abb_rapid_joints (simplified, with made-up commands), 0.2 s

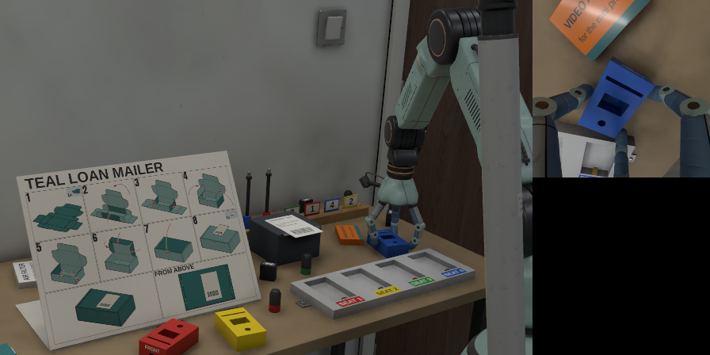R joints 33 32 100 9 39 77, 401 -278 28, 0 0 -100, -45 -89 0, 76, tips 0 -48 147, 38 22 147, -40 23 146. Torso joints 205. Base. Camera -535 1214 702, 64 -71 -30, -73 -68 5
MoveAbsJ [32.9,32.4,100.4,8.6,38.9,77.5], v10, fine, tool0;
g_MoveTo 76.2;
Set_thumb [0.0,-48.4,146.7];
Set_index [38.0,22.3,146.8];
Set_middle [-39.5,23.2,146.5];
Set_torso [205.0];
Set_base [0.0,0.0,0.0];

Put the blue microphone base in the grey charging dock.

g_MoveTo 71.6;
Set_thumb [0.0,-46.3,146.7];
Set_index [36.0,20.3,146.8];
Set_middle [-36.5,21.3,146.5];
